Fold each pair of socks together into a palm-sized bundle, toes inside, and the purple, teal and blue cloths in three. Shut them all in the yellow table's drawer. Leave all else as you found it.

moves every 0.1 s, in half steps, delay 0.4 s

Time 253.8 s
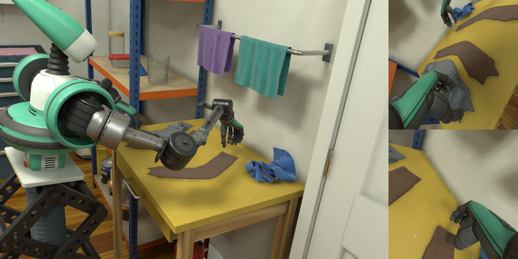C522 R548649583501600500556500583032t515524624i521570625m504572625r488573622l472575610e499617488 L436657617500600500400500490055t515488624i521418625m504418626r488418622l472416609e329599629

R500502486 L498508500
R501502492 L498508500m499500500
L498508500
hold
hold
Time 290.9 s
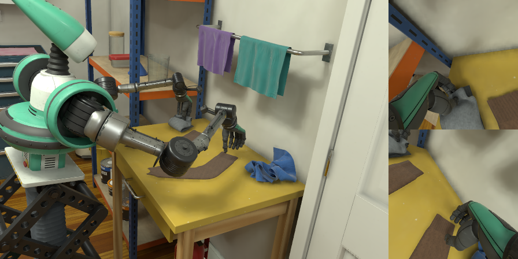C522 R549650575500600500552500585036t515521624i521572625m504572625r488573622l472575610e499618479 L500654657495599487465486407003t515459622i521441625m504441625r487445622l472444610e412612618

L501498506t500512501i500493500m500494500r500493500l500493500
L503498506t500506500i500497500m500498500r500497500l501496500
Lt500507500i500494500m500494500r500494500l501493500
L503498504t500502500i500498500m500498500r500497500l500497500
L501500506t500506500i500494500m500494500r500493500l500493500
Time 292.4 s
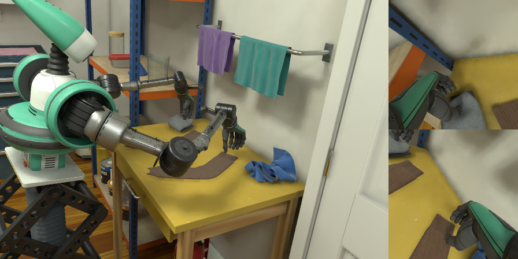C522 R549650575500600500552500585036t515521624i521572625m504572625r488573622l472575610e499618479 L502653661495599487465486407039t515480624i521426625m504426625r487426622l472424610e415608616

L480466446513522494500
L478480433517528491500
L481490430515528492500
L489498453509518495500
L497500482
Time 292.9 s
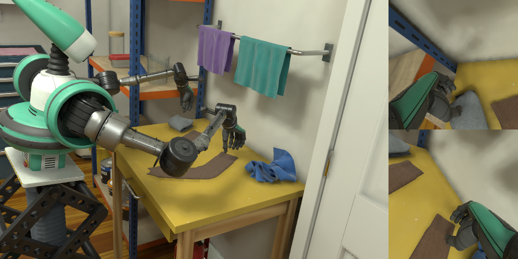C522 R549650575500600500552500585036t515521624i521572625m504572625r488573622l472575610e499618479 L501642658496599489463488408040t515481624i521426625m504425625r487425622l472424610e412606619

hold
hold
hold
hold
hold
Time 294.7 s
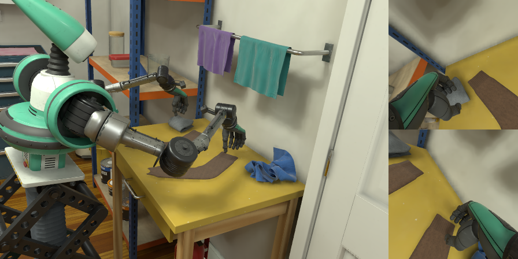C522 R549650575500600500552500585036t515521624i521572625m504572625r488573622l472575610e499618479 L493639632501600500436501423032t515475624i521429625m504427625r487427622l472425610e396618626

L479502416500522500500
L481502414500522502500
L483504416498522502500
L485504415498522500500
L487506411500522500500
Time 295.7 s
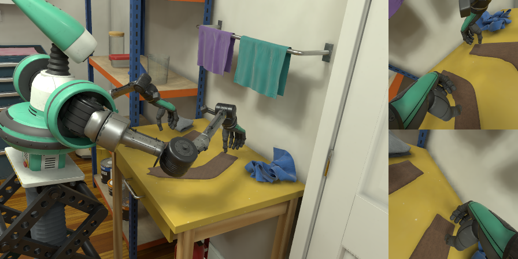C522 R549650575500600500552500585036t515521624i521572625m504572625r488573622l472575610e500618479 L482640587500600500411500454036t515479625i521428625m504428625r487427622l472425610e396625622

R498504500 L495524400498524500500
R498504500 L496524406500522500500
R500504500 L495526416500520500500
R500504502 L497526428498516500500
R498506502 L498526444498512500500e515506478
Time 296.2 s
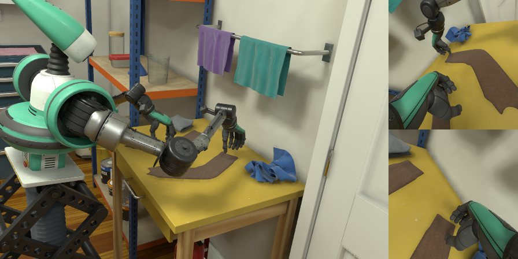C522 R549651575500600500552500585036t515521624i521572625m504572625r488573622l472575610e499618480 L480645560500600500403500475036t515479625i521428625m504428625r487427622l472425610e404628614

R498506502 L500524460500508498500
R500508500 L500522476500506498500
R500512500 L500522484
R500516500 L500522490500502500500
R500520500 L499522492500502500500
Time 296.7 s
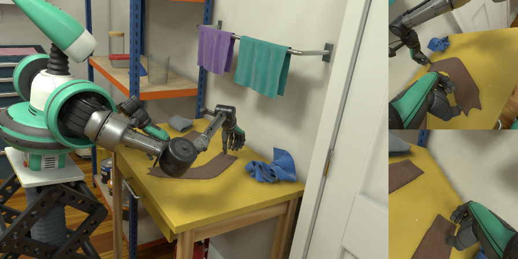C522 R549652576500600500552500585036t515521624i521572625m504572625r488573622l472575610e499618480 L479652539499600500400499491036t515479625i521428625m504428625r487427622l472425610e411631605

R500524498 L499522494
R498526498 L500520498
R498522500 L500516498
R500514500 L500510500
Rm500501500
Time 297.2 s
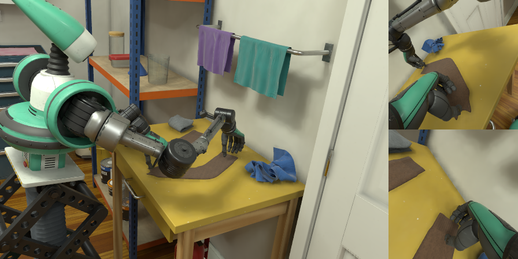C522 R549656576500600500552500585036t515521624i521572625m504572625r488573622l472575610e499620480 L479658534500600500400500495036t515479625i521428625m504428625r487427622l472425610e411633603

L500504500
hold
Rm499501501
Rt500502500i500498500m500499501r500498500l500498500 Lt500498500i500502500m500502500r500502500l500501500
Rt500506499m500499500r500494500l500494500 L502504500t500493499i500503500m500501500r500505500l500506500
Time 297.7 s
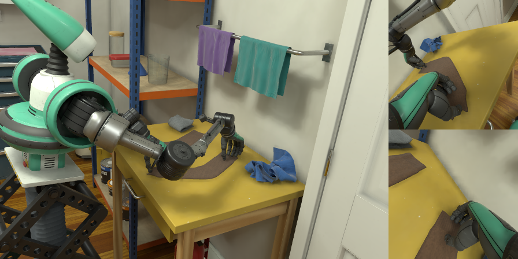C522 R549659576501600501552499585036t515521624i521572625m504572625r488573622l472575610e498621480 L479661534501600500400501495036t515479625i521428625m504428625r487427622l472425610e410634603

R498508498t501512498i500494499m500498499 L504504499t501487497i500506499m500503499r500505500
R497506496t502518496i500491498m500496499r500495500l500495500 L504504501t501482496i500509498m500504499r500504500l500506500
R497504494m500496499 L504504501500502502500t501486496i500509498m500504499r500503500
R499504494t501510498i500494499m500496500r500497500l500497500 Lt501491498m500504500r500503500l500503500
Rt500505499i500496500m500496500r500497500l500497500 L502502500t500495499i500505499m500503500r500503500l500503500
R497502496t500504500i500496500r500497500l500496500 L502502500m500503500r500503500l500503500
R497502494t500503499i500496499m500497500r500497500l501496500 L504502499t500497500i500504500r500503500l500503500
R497502494t500504499i500496499m500497500r500496500l501496500 L504500499t500497499i500504500m500502500r500503500l500503499
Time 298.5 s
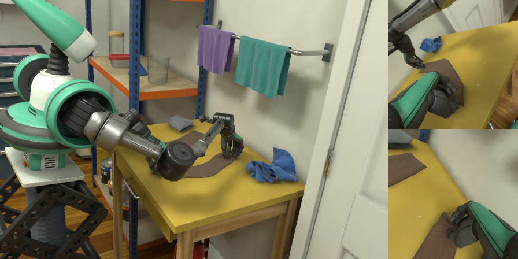C522 R549660575501600501552499585018t516534622i521565624m504569624r488567622l472569610e498621479 L480661534501600500400501495017t516464622i521434624m504432624r487433622l472431610e410634603

R497502496i500496499m500497500 L504500499m500502500r500503500
R497502496l500498500 Lt501496499i500504499m500503500r500503500l500503500
R497502496t500503499i499497500m500498500r500498500l500498500 L502502502
R497502496i499496500m500498500 L504502501t501496499r500502500
R497502496t500504499r500498500l500498500 Lt501496499i500504499m500501500l500502500
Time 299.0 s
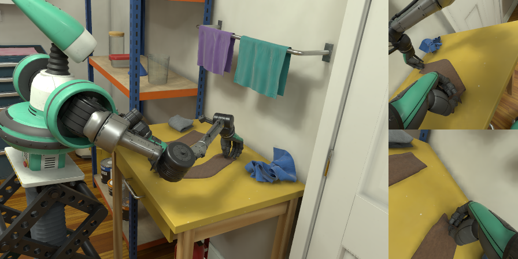C522 R548660574500600501552499585003t517543620i521559623m504563624r488562622l473563610e498622478 L481661534500600500400500496003t516457620i521441623m504437623r487438622l472436609e410634603

R499502496i500496499m500498500 L504500501m500501500
R499502496t500506499i500495499m500498500r500498500l500498500 L504502501r500501500
Rm500498500r500498500 Lt501495498m500501500
Rt500506498i500494498m500497500r500498500l500498500 L502502500i499505499m500501500r500501500l501501500
R500504498t500507498i500493498r500498500l500498500 Lr500501500
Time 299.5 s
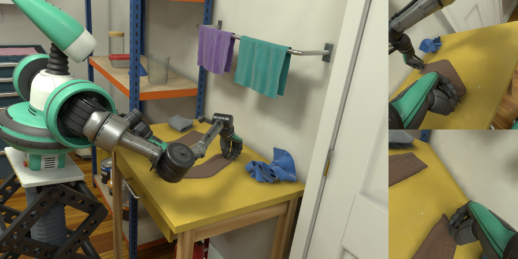C522 R547660574500600501552499585001t516543620i520557624m504560624r488559622l473560610e498622477 L482661534500600500400500496001t516457620i521442623m504440623r487441622l472439609e411634602

Rm500497499r500498500 Lt501494498m500501500
Rl500498500 Lm500502500r500501500l500501500
Rt500508497i500492497m500497499r500498500 Lr500501500
Lt501493498i500505499
Lr500501500l500501500
hold
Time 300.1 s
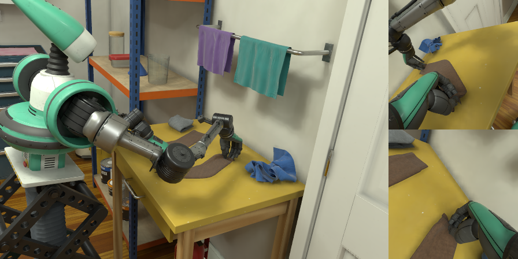C522 R547659573500600501552499585000t516544622i521557625m504557624r488555622l473556610e498622477 L482661534500600500400500496000t516457621i521443624m504442624r487443622l473441609e411634602

R500502500i499492498 L500500500t501492497i500506498m500502500r500501500l500501500
R500492500l500499500 L500492502r500501500l500501500
R500480500 L500480502i500507498
R500462502t501509496m500497499r500499500 L498462502m500502499r500501500l500501500
R497448507i500492497 L497450505t501491497
R493444509l500499500 L493446507m500502499r500501500l500501500
R492446513t501509497 L494446511e512478510
R491448518 L490448516i499508497r500501500l500501500e508476513
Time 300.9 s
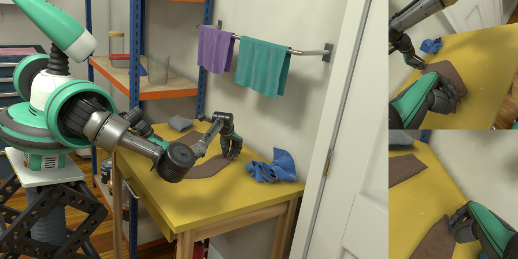C522 R547657573500600500552500585000t516543622i521556625m504556624r488553622l473555610e498621477 L482659534500600500400500496000t516457621i521443625m504443624r487445622l473443609e411633602

R489448522 L487450522m500503499e503474520
R484448529t501509497m500498500r500499500 L484450529e501460534
R481452533t501509496i499491497 L481452533e497444547
R477458538 L477456536e491448548
R478466540t501510496m501497499l500499500 L477464538e482468539
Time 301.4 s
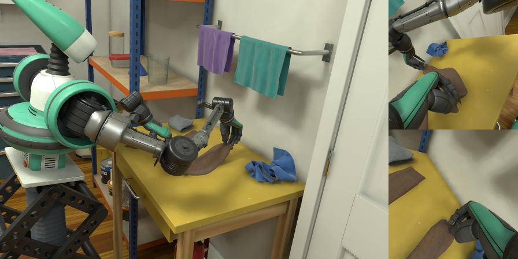C522 R545643576500600500552500585000t516544622i522556625m504555624r488552622l472554610e500617480 L480645537500600500400500496000t516456622i521442625m504443624r487446622l472444609e414628604

R476478542 L476478540e473488532
R476482544 L476484542
R473488547r500499500 L473488547
R471490549 L471490551
R469490551 L472490553
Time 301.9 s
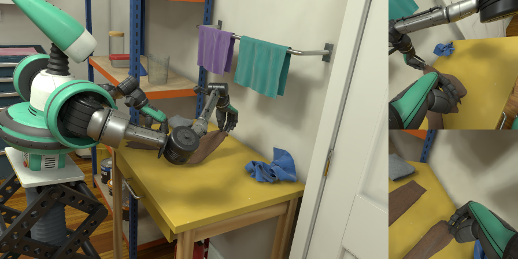C522 R540633585500600500552500585000t516544622i521556625m504554624r488551622l472553610e501612488 L475634546500600500400500496000t516456622i521442625m504444624r487446622l472445609e412618614

R469492551 L471492551
R471494549 L471496549
R475498546e490486538 L473498547
R476500542 L476500542
R477506538 L477506538
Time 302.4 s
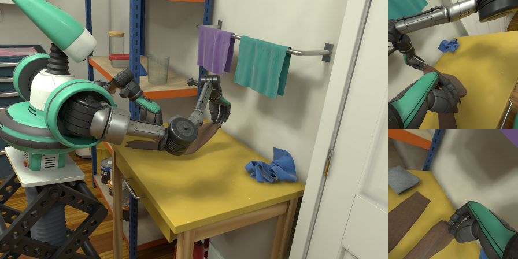C522 R533630598500600500552500585000t516544622i521556625m505554624r488551622l472553610e499610499 L468631559500600500400500496000t516456622i521442625m504444624r487446622l472445609e401617623

R477510536 L479512536
R479516536 L481516535
R481520533 L481520533
R482524531 L482522529
R484524527 L484522529e454512505
